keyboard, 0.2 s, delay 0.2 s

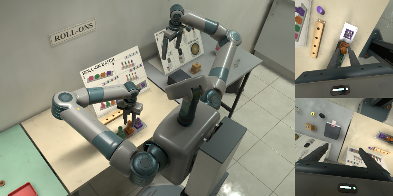R 203 1020 1352, 0 100 1, -63 1 -78, 128. L -22 1253 992, 0 100 0, 95 0 -33, 33. Base. Camera 2137, 5 72 69, 100 -6 0

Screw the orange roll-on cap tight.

L> q24
